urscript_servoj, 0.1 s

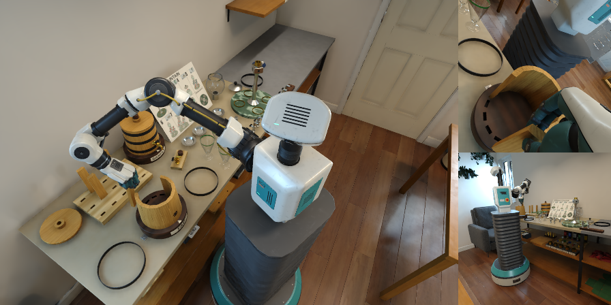R joints -36 132 74 -24 91 27, 406 -407 1032, 5 -4 -100, -71 70 -7, 9, tips 16 35 124, 21 59 125, 4 59 125, -10 40 66, -22 39 60. Torso joints 307. Base. Camera 491 276 1857, -44 -51 -74, -78 63 3
servoj([-0.6344, 2.3021, 1.2880, -0.4204, 1.5842, 0.4698])
rq_move(230)
set_thumb([0.016, 0.035, 0.124])
set_index([0.021, 0.059, 0.125])
set_middle([0.004, 0.059, 0.125])
set_ring([-0.010, 0.040, 0.066])
set_little([-0.022, 0.039, 0.060])
set_torso([0.307])
set_base([0.000, 0.000, 0.0000])

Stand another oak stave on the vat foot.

servoj([-0.6499, 2.3042, 1.2801, -0.4188, 1.6021, 0.4495])
rq_move(255)
set_thumb([0.016, 0.046, 0.120])
set_index([0.020, 0.053, 0.123])
set_middle([0.004, 0.054, 0.122])
set_little([-0.022, 0.039, 0.059])
set_base([0.000, 0.000, -0.0006])
